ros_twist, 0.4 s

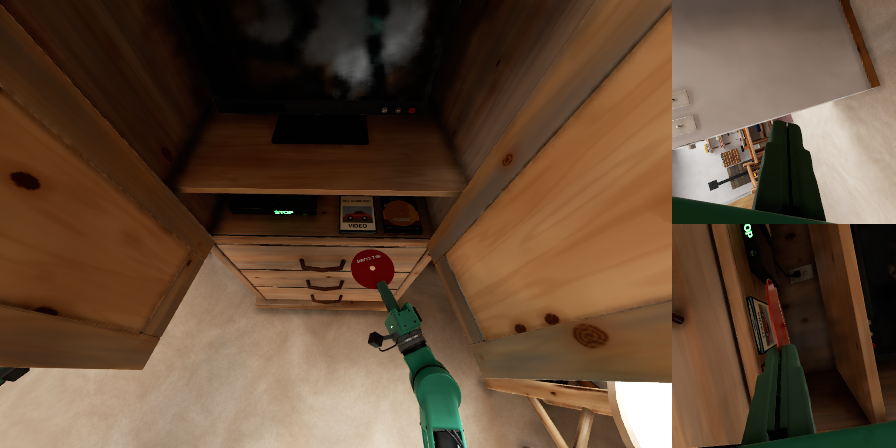R 495 -54 923, 84 53 -7, 6 4 100, 0. L 228 713 964, 83 37 -42, -50 17 -85, 0. Base. Head 12 56. Camera 269 15 1502, 55 12 -83, 21 -98 0

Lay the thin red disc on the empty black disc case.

right_twist: {linear: {x: 0.098, y: 0.039, z: -0.044}, angular: {x: -0.03, y: 0.05, z: 0.00}}
right_gripper: {position: 0.000}
left_twist: {linear: {x: 0.005, y: -0.077, z: -0.010}, angular: {x: 0.63, y: 0.07, z: -0.71}}
left_gripper: {position: 0.000}
cmd_vel: {linear: {x: 0.000, y: 0.000}, angular: {z: 0.000}}
head: {pan: 0.00, tilt: 0.00}
